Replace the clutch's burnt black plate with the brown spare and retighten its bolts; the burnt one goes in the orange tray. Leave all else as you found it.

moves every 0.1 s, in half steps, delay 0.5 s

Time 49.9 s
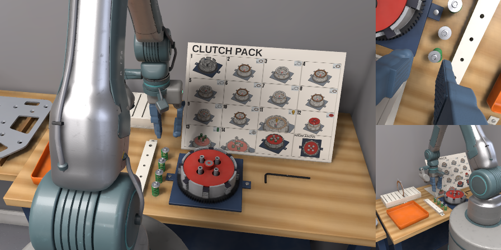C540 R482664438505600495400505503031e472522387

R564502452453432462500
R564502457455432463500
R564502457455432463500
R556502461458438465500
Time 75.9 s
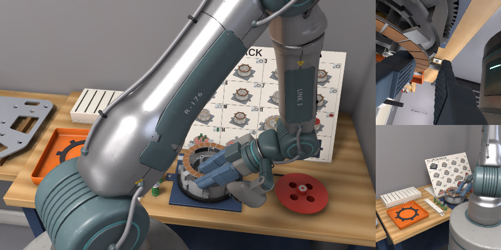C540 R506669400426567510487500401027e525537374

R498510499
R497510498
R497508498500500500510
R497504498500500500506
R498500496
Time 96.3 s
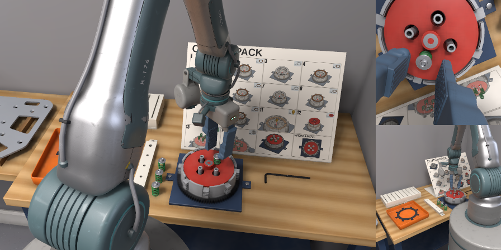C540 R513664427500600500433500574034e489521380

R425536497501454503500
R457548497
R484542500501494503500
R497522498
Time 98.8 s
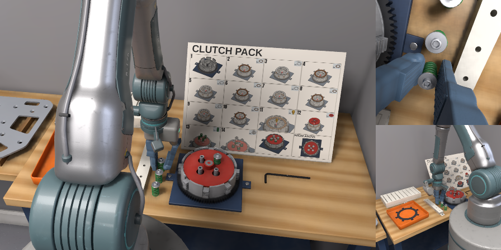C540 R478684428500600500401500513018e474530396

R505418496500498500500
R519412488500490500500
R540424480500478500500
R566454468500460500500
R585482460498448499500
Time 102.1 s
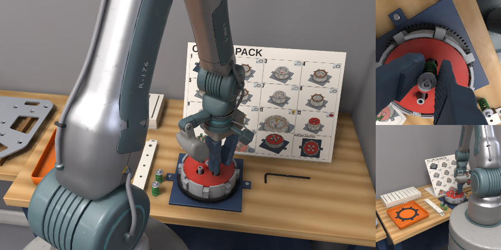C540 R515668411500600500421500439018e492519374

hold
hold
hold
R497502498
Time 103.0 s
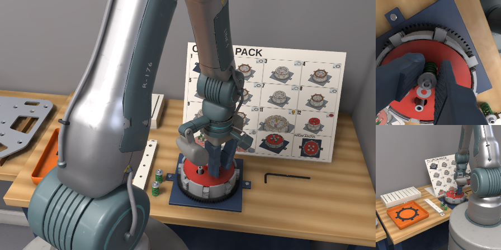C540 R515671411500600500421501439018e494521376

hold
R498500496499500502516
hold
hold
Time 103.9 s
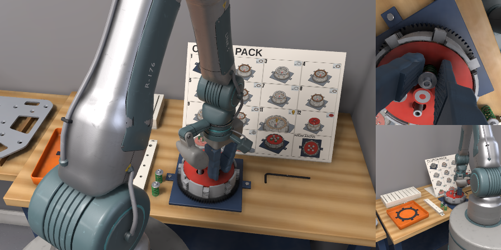C540 R515673411500600500420500439020e495522378

R493480496
R498460496
R485448502501508498500
R458450507500524500500
R431466517500538500500
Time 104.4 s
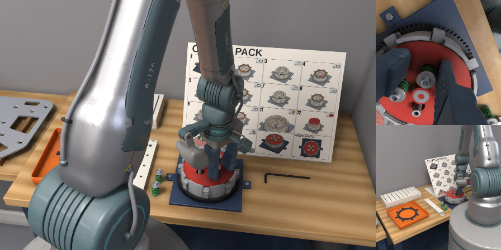C540 R515673411500600500420500439034e495522378

R414488523500550500500
R404502524499556502500
R402506523499556502500
R403512521502558501500
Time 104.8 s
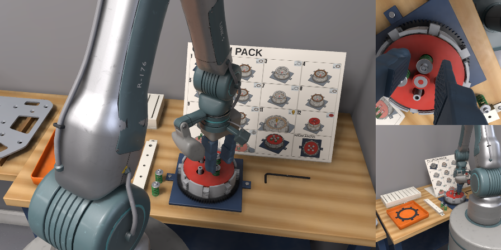C540 R512665411500600501418501443034e490518373

R408522521502558501500
R427536516501546503500
R456548511501524503500
R482542503
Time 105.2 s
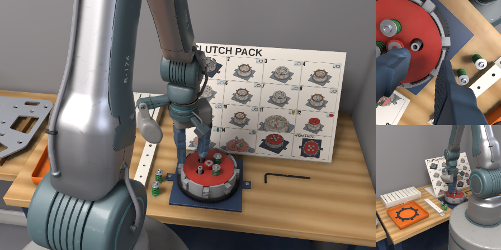C540 R494663416501600500403500476034e480515372

R496522500
hold
hold
hold
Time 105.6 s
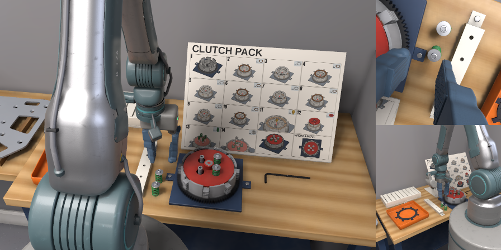C540 R477669420501600499401501512034e472518379

hold
R503498499500520500500
R506498501500540500500
R507498504500558500500
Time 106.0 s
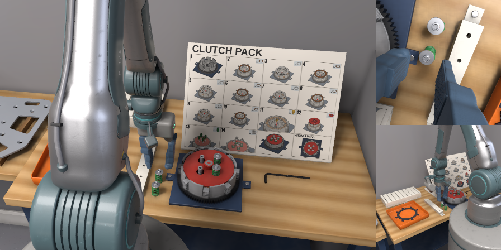C540 R476674420500600500401500513034e472521385

R509498505500566500500
R507498504500560500500
R505498503500546500500
R504498500503524499500
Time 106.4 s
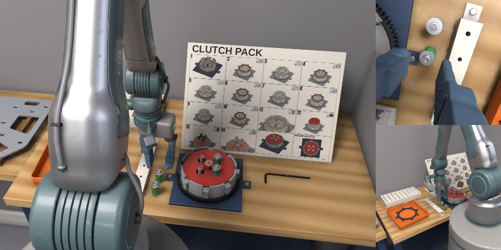C540 R476674420500600500403500522034e472521385

R503498499503508499500
hold
hold
R499516497
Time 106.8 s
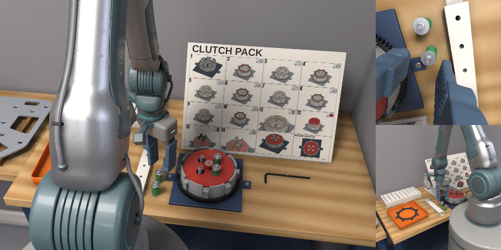C540 R478674422500600499421500561034e473522386

R499532497
R500540500
R500536500
R503526495500500500500
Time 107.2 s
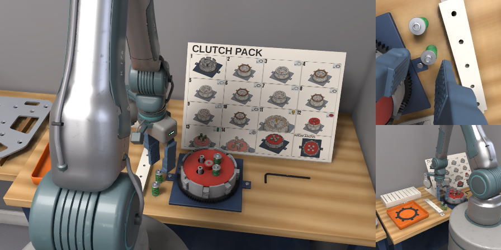C540 R478674422500600500426500567034e473522386

R505514491
R504504493
R502500497
hold
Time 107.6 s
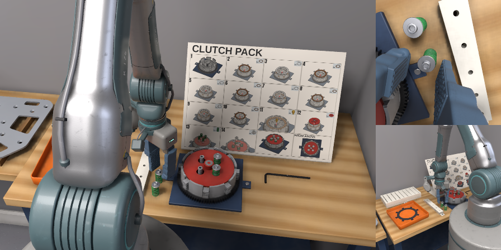C540 R478681422500600500425500567034e474525391

R501498498500500500481
hold
hold
hold
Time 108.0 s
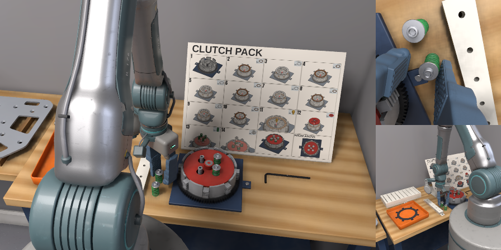C540 R479684422500600500425500567034e475528395

hold
hold
hold
hold
hold
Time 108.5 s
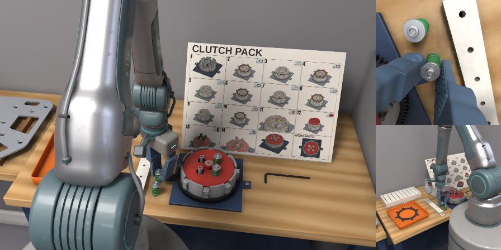C540 R479684422500600500425500567018e475528395

hold
R502482497
R501464498
R499434497
R502414497500498500500
R515414498500484500500
R529432502500468500500
R539458505499448502500
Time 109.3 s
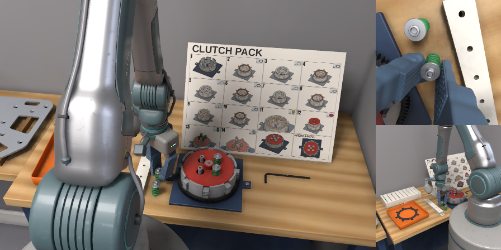C540 R479682422500600500425500567018e475528394

R542478504500430500500
R546492502498422499500
R548496501498422499500
R550500502500422500500
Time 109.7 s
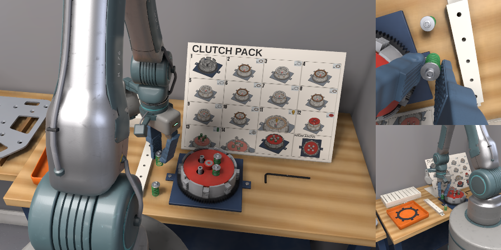C540 R481666421500600501420500561018e473518379

R552500503500420500500
R552500503501420498500
R549500504501426498500
R535510500501444498500
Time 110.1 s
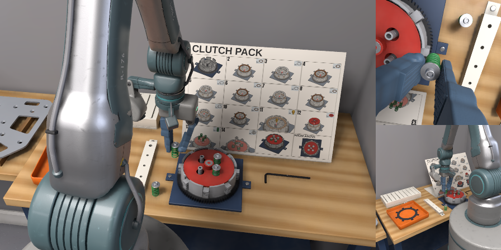C540 R490662423500600500401500515018e477516375

R521516501500464500500
R509512501498484499500
hold
R499498497501500498500
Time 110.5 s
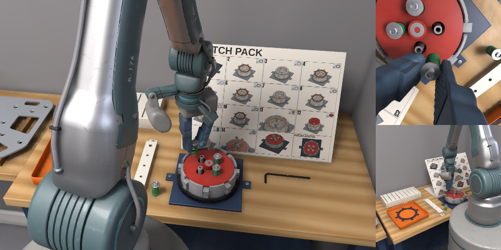C540 R501662424499600500409499458018e482517376

hold
hold
R498498499
R497500501
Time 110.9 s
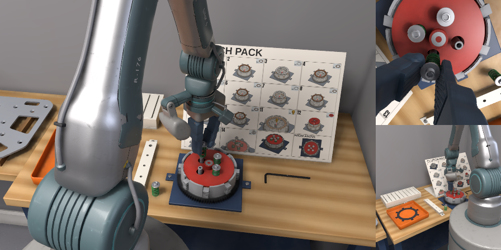C540 R505665424499600499421499439018e486519378

R497502501
R497506501
R498508499
R498508499
R499508497
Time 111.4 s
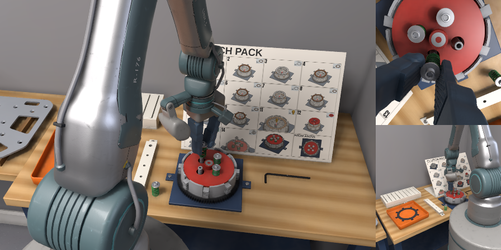C540 R505665424500600500421500439018e486519378

R499508497
R499508497
R499508497
R499508497
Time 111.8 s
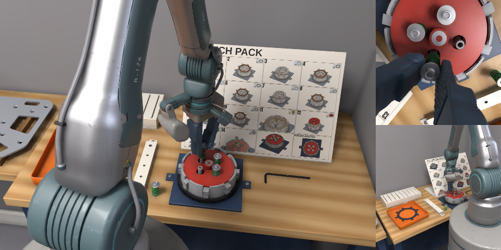C540 R505666425500600500421500439018e486520380

R498508499
R498506499
R498504499
hold
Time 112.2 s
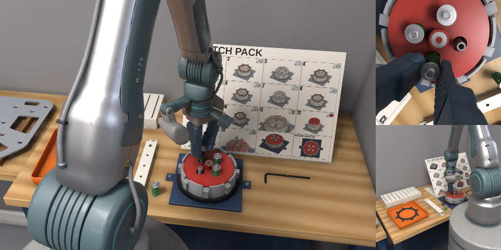C540 R505669425500600500421500439018e487521381

hold
hold
R500502496
R499506495
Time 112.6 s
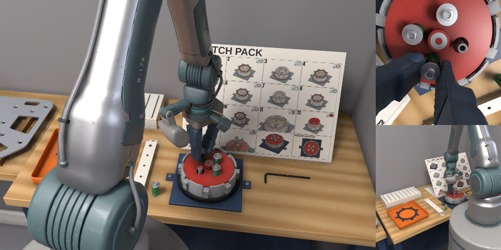C540 R505671425500600500421500439018e487522383

R498510496
R498510496
hold
hold
hold
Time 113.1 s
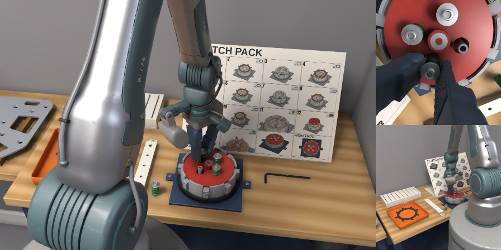C540 R505671424500600500421500439018e487523383

R498498496500500500516
hold
hold
hold
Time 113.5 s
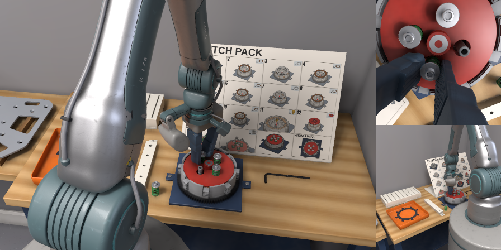C540 R505673424500600500421500439018e488524385

R498496499
R496496495
R494480494
R498452496
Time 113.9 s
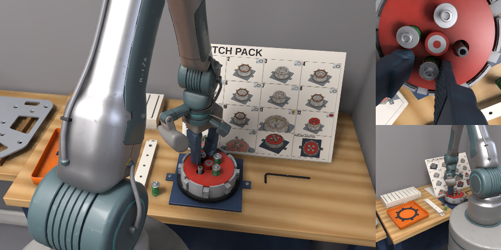C540 R505673424500600500421500439034e488524385

R481442489500512500500
R452454471500536500500
R426476455500556500500
R412494449500568500500
R407508446499574502500
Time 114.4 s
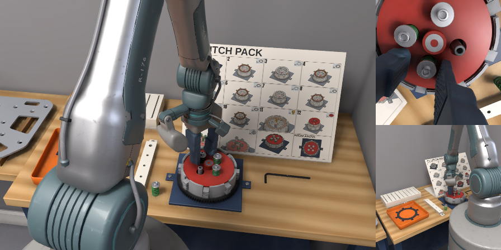C540 R504672424500600500421500439034e487523384

R408518447499578502500
R426534455499562502500
R455552470499532502500
R481548486
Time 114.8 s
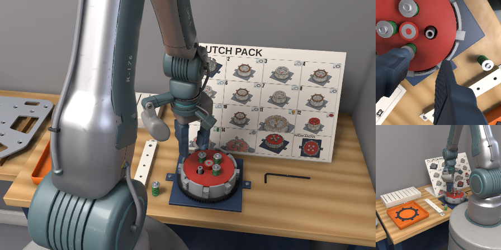C540 R495663419500600500409501459034e480516374

R494524494
R499504495
hold
hold
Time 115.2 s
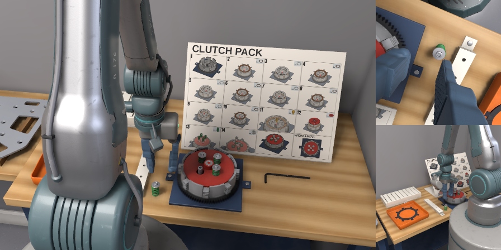C540 R477667408501600500400501509034e472515373

R500516500
R501532498
R501540498
R499534497
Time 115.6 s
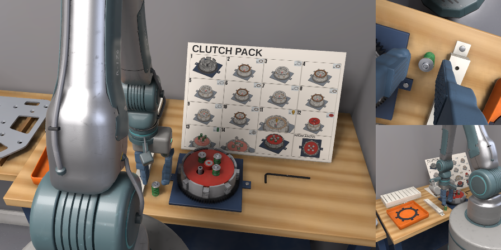C540 R475674407500600499401500513034e471518380

R502524497
R507514497
R507506497
hold
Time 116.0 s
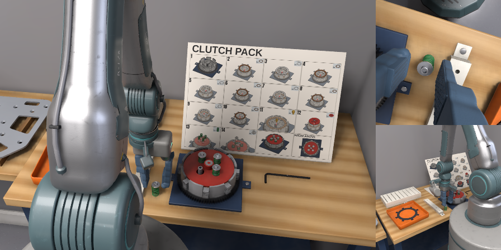C540 R475677407500600499401500513034e472521384

hold
R499498497501500498481
hold
hold
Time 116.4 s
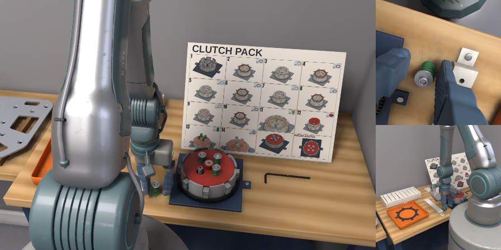C540 R475683407500600499401500513034e473525391

hold
hold
hold
R501484498
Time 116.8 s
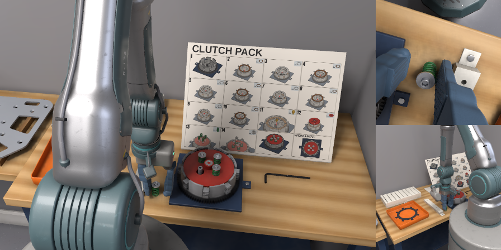C540 R476684407500600500401500513034e473526391

R501464498
R499436497
R504414498500502500500
R521412504500514500500
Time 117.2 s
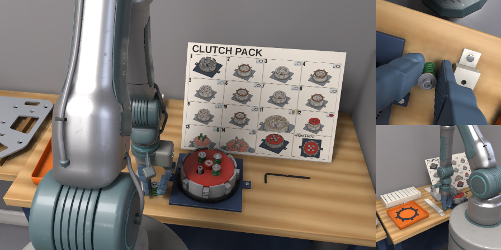C540 R476684407500600500401500513018e473526391

R542428512499532502500
R568458523499552502500
R586484529500568500500
R595498529499576497500
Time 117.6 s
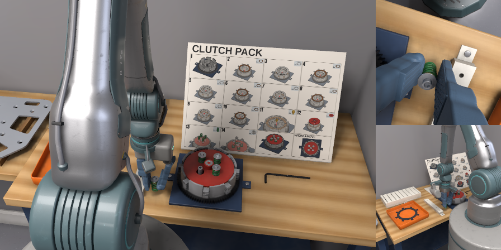C540 R476677407501600500401501513018e472520383

R591504527499574497500
R570512519501556498500
R543518510501536498500
R519514504
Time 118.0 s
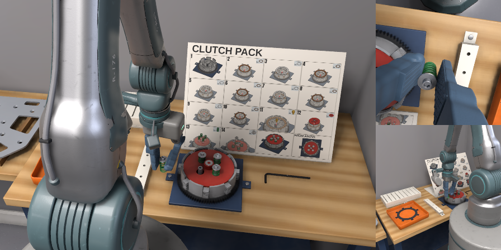C540 R484662409499600500406499534018e474513368

R506504501499506497500
R500498500
hold
hold
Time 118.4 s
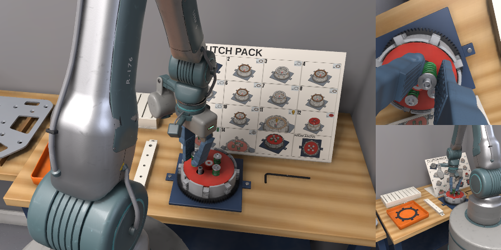C540 R502663415499600500433499575018e483516372

R498500499
R497502498
R497506498
R497508498
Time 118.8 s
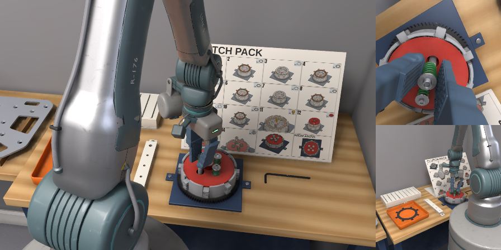C540 R504665416500600500439500580018e485517374

R499508497
R499508497
R499508497
R498508499
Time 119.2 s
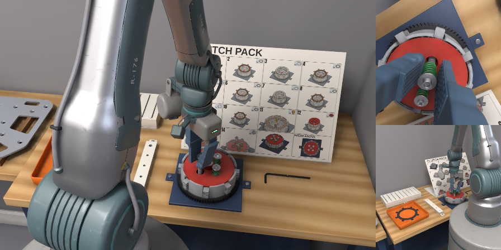C540 R504665416500600500439500580018e485517374

R500506500
R501506498
R499508497
R499508497
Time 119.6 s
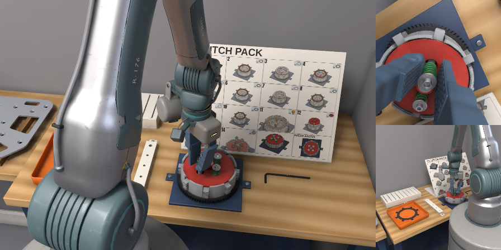C540 R504668416500600500439500580018e486518376

hold
hold
R498498499
hold
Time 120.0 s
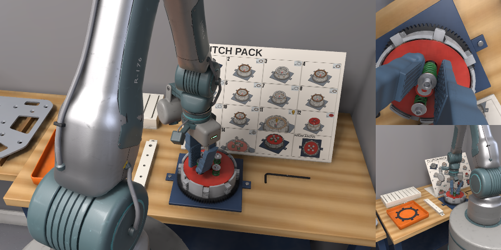C540 R504670416500600500439500580018e487519378

hold
hold
R498502499
R498508499
R500510500
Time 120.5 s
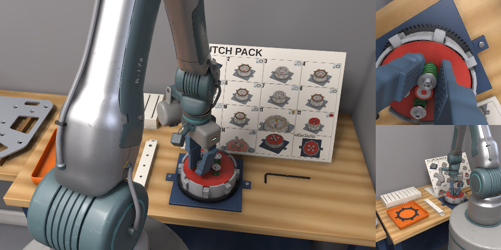C540 R504671416500600500439500580018e487520379

R500510500
hold
R498500499
hold
hold
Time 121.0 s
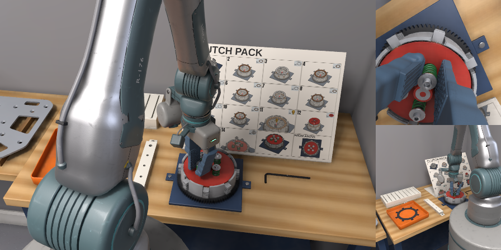C540 R504672416500600500439500580018e487521380

R498498499502500501516
hold
R498498499500500500500
hold
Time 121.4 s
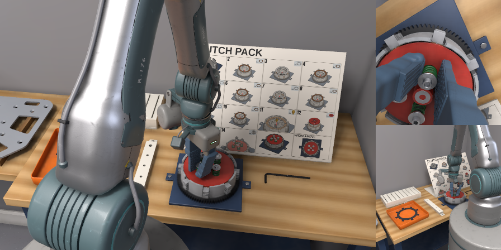C540 R504673416500600500439500580018e488522382

hold
hold
R498496499
R496494502
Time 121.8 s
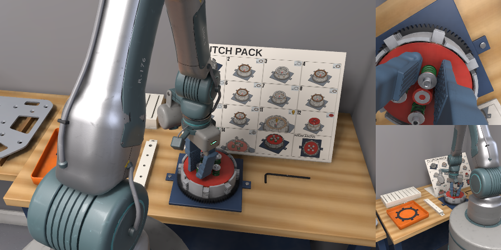C540 R504673416500600500440500580030e488522381

R495480504
R497458501
R499452495502482501532
R498468485504452505500
R498486480505428508500
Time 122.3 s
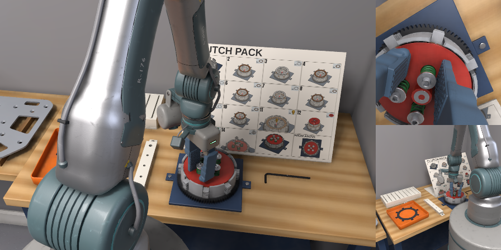C540 R503673416500600500439500580034e488522381

R499492478504420509500
R499496478505424508500
R498502480503434507500
R498516485502454504500
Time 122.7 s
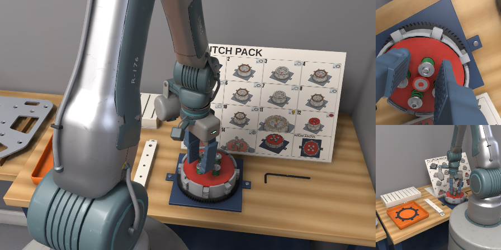C540 R503666416499600501432499573036e485518376

R498532492
R498532496500496500500
R498518499
R498502499500500500500
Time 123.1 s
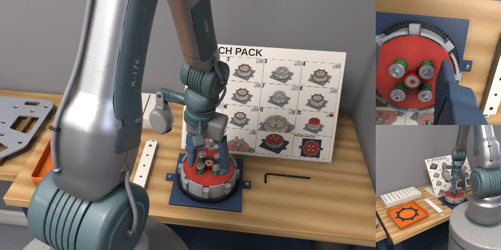C540 R503665412493600502404492527066e487516372

hold
hold
hold
hold
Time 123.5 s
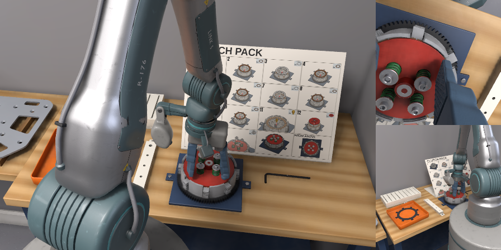C540 R502671411491600501401491513066e490519376

R498498499
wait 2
R504498498
R509498505
R512498538
R513498576
R516498601
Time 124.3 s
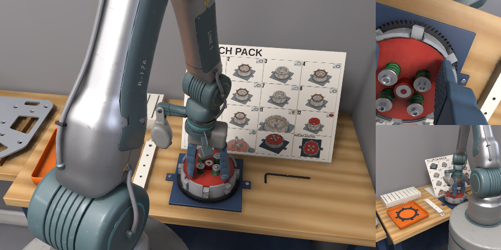C540 R502671411491600501401491513066e490520376

R512498596
R497498555
R480498502
R473496448
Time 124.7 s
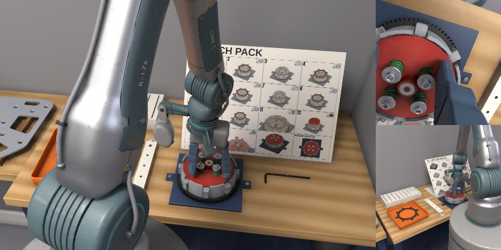C540 R504671413491600501401491513066e491520378

R479494415
R483496394
R484496399
R504500439
